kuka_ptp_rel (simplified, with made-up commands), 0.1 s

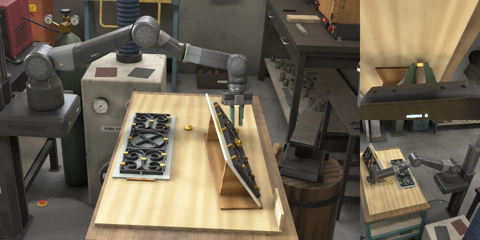R joints -1 78 22 -15 78 83, 832 -109 48, 5 -26 -97, 98 19 0, 20. Torso joints 501. Base. Camera 664 -1749 858, -3 90 -44, 100 4 3

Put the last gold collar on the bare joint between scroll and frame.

PTP_REL {A1 0.03, A2 0.14, A3 0.27, A4 0.04, A5 -0.64, A6 -0.10}
